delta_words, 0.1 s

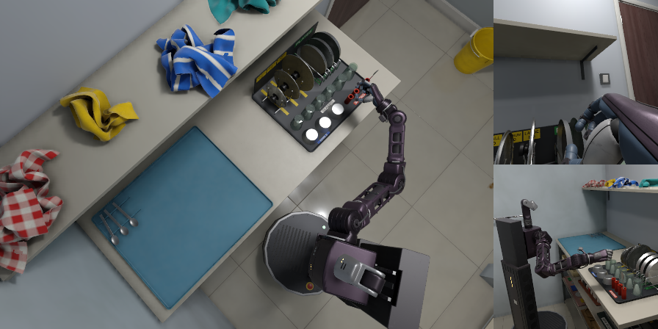R 449 1097 550, -86 43 29, 0 -55 83, 10, tips 14 23 90, 15 55 91, 5 36 62, -8 34 55, -18 33 50. Base. Camera 1290, 0 98 21, 100 0 0

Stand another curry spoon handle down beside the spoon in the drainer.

R left 35 up 4 near 12 tipaway 5 ccw 7 tipright 7 open 1t500500500i500500500m500500500r500500499l500500500 B500500500
